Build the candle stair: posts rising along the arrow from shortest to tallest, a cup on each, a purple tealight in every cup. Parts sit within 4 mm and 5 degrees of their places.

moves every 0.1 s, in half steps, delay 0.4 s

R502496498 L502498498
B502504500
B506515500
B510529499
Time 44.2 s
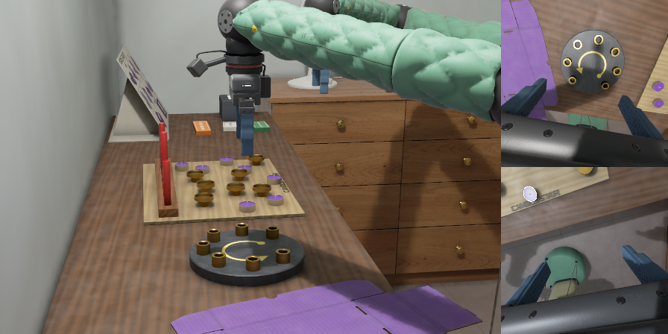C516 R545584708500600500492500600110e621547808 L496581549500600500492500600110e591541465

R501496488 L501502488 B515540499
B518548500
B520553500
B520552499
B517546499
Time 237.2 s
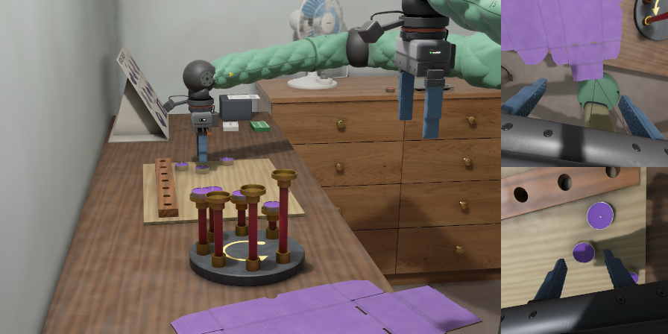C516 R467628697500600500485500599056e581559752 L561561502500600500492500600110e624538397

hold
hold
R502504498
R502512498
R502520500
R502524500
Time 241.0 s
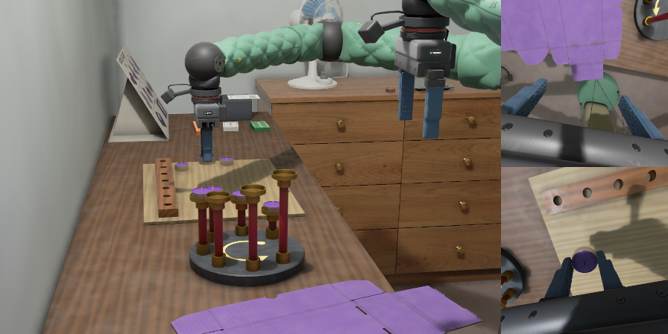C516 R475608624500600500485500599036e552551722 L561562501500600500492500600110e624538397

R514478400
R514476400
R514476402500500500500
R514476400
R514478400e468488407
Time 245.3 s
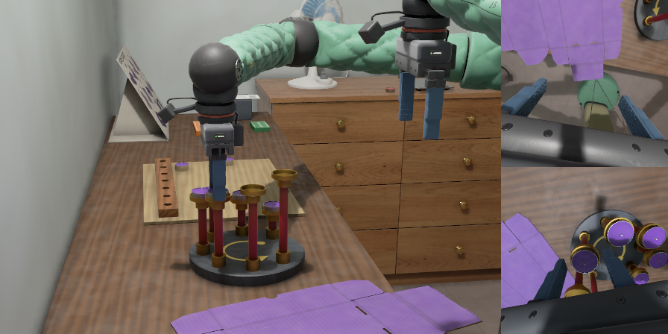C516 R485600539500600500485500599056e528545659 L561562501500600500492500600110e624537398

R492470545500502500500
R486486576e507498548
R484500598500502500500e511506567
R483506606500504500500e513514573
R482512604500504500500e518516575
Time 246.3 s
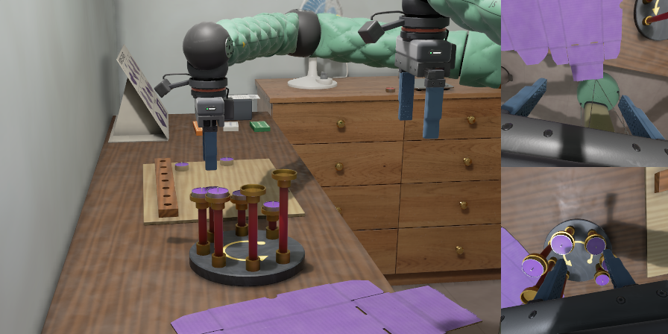C516 R479594569500600500488500599056e534543686 L561562501500600500492500600110e624538398

R480516603500502500500e526512556
R480518605500504500500
R482516604500504500500
R482518602500504500500
R480520605
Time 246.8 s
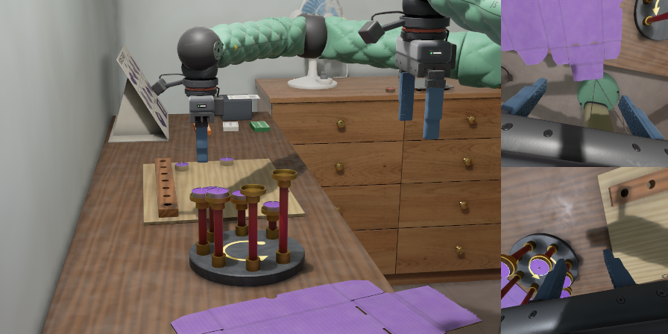C516 R473599598500600500491500600056e543547707 L561562501500600500492500600110e624538397

R481520606502502500500
R482518604502504500500e526512538
R482520602500504500500e528510537
R482522604
R482520602500504500500
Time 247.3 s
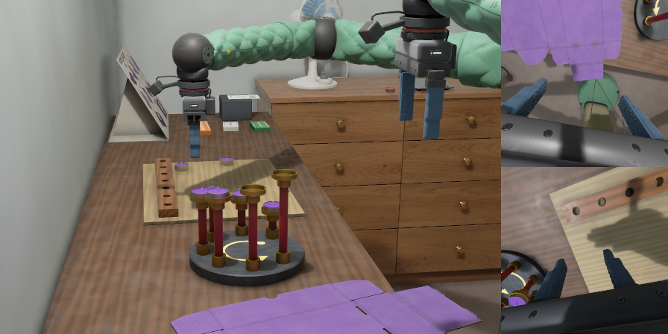C516 R468605627500600500494500600056e553551723 L561562501500600500492500600110e624538397

R480520605
R480524603500504502500
R482524600
R482522600500502500500e514510515
R482526604502504500500e516508515
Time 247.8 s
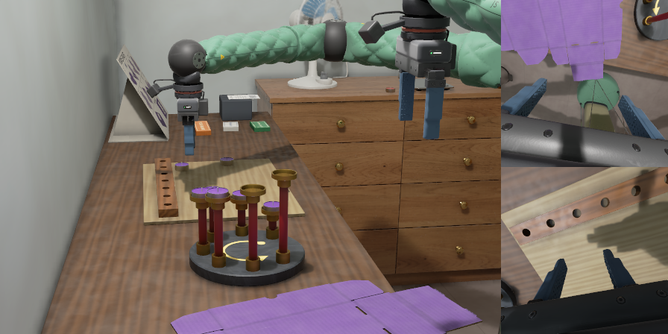C516 R461612658500600500497500600056e562554735 L561562501500600500492500600110e624538397

R482526600e511512511
R482528598500504500500
R481530594
R488532578
R493524549502502502500
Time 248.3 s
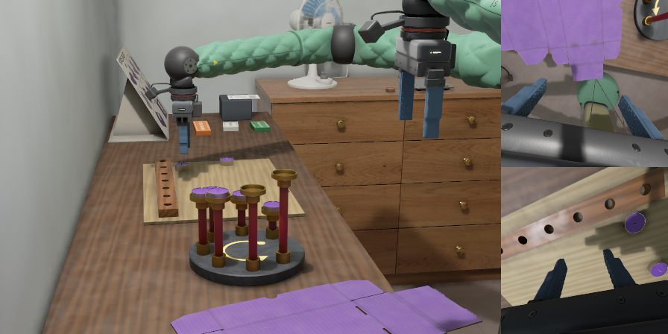C516 R457619683500600500500500600056e570557743 L561562502500600500492500600110e624538397

R496514524
R501504508
hold
hold
hold
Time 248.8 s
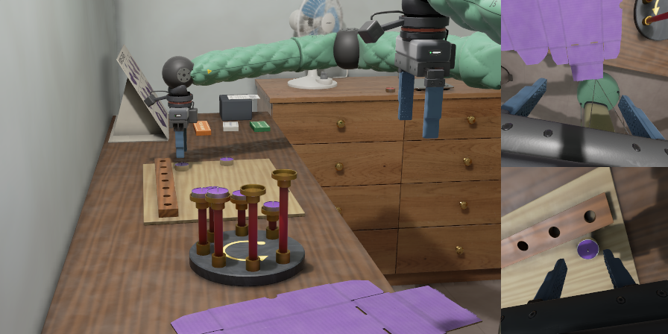C516 R452627703500600500502500600056e572560745 L561561502500600500492500600110e624538397

hold
hold
R502496496
hold
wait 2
R502502500
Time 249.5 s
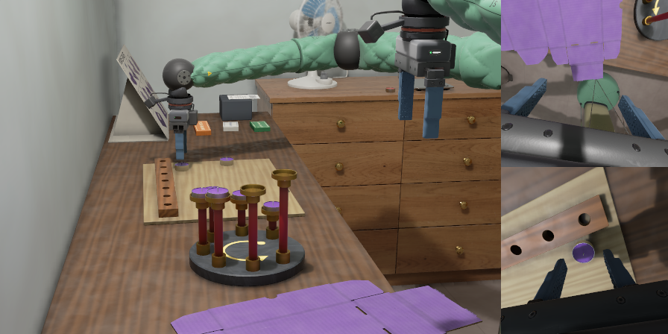C516 R452628704500600500502500600056e572560745 L561561502500600500492500600110e624538397

R502512500
R502520500
R502524500
R502522498
R502514498
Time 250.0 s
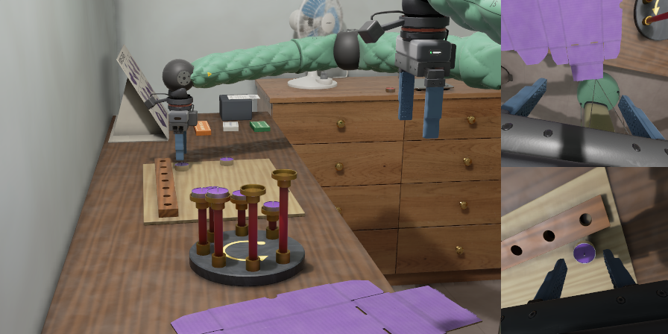C516 R452629704500600500502500600056e572561745 L561561502500600500492500600110e624538397

R502504500
hold
R502496500500500500475
hold
hold
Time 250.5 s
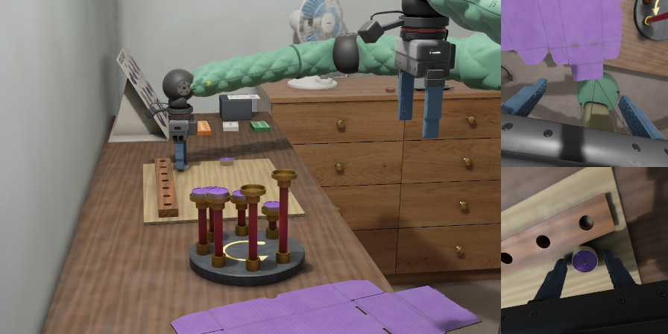C516 R452635704500600500502500600056e572563745 L561562502500600500492500600110e624538397

hold
hold
hold
R504494498500500500492
R504480498
R502464498
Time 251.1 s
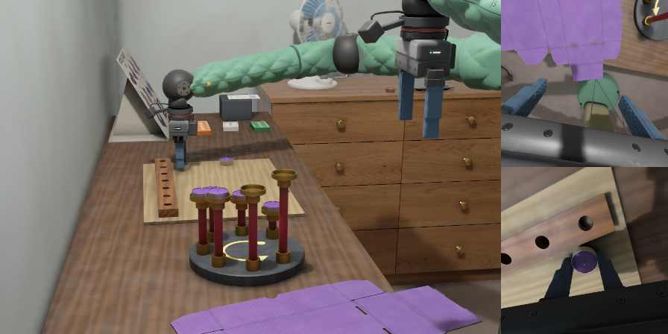C516 R452635704500600500502500600037e572563745 L561561502500600500492500600110e624538397

R504454496
R507448485e487482489
R514452456e482482486
R521456428e484486484
R527464413e478494480
R529462405e478490478
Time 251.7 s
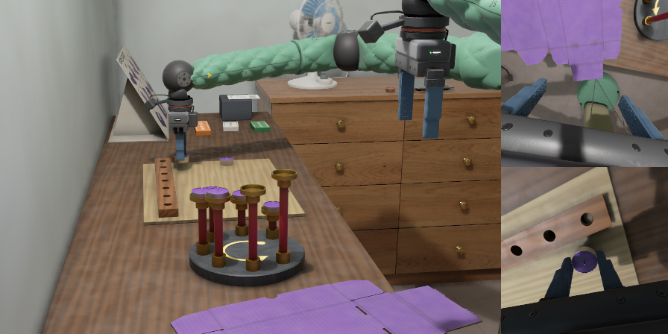C516 R453626702500600500502500600036e572560745 L561561502500600500492500600110e624537397

R530466402
R530468398
R530470400
R530470402
R530470400e462490460
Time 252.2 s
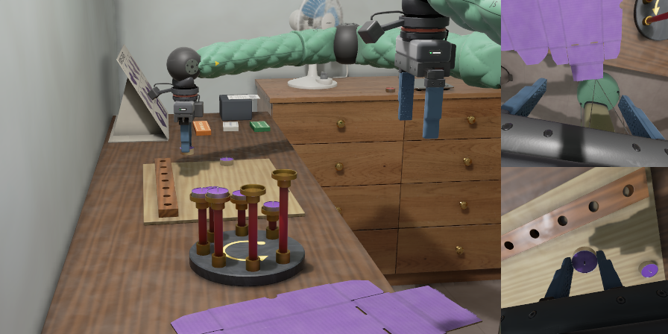C516 R460617679500600501502499600036e569555743 L561562502500600500492500600110e624538397

R530472402e462486458
R532472400
R530472400
R530474400
R530474402
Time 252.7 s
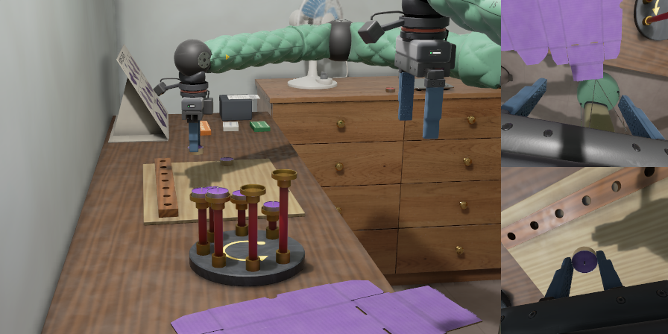C516 R467609651500600501502499600036e562552735 L561562501500600500492500600110e624538397

R530474402
R532476398e458486440
R532476402
R530476402
R530478402
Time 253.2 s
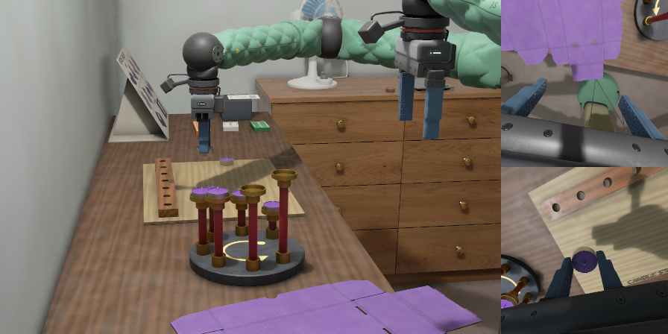C516 R475603623500600501502499600036e553549723 L561562501500600500492500600110e624538397

R529476405
R531476404
R530478402e464486421
R530478402498500500500
R530478402
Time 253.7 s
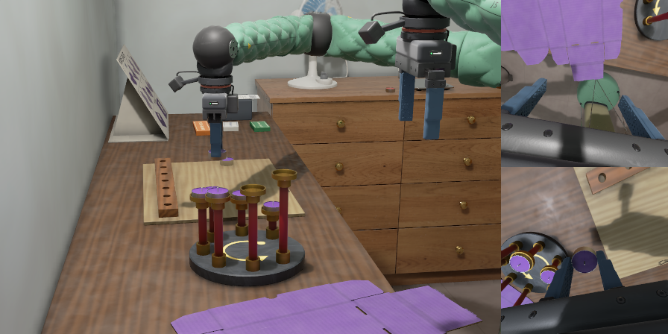C516 R483597595500600501502499600036e543545707 L561562501500600500492500600110e624538397

R532482402
R532482402
R530484402
R530484402e478492406
R531488404e483490407
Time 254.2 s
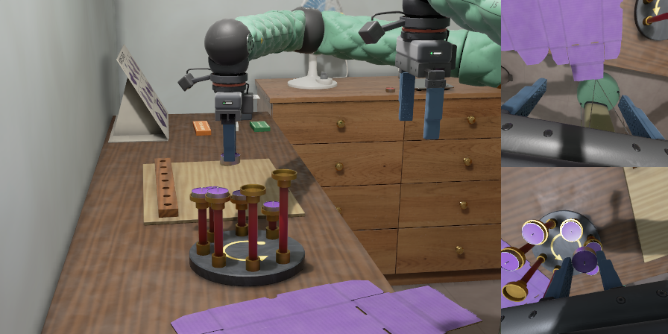C516 R492591564500600500502500600036e534541686 L561562501500600500492500600110e624537397

R529492411e485496409
R522500435e489508433
R514506462e491518453
R507506487e496514476
Re496510484
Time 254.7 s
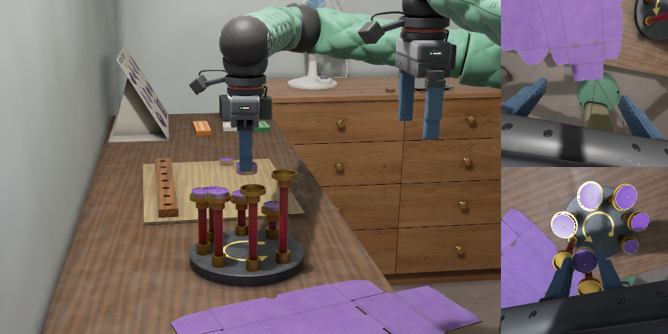C516 R498589540500600500502500600036e529538663 L561562501500600500492500600110e624537398

hold
R502496502
hold
hold
hold
